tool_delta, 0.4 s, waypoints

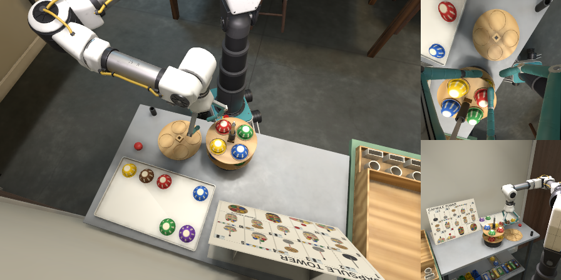R -42 737 397, -2 100 1, 34 0 94, 40, tips 0 -26 167, 23 13 167, -23 13 167. Base. Camera 879, -1 91 41, 100 1 0

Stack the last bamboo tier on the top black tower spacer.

R592476623500499475500t500500500i500500500m500500500 B500500500
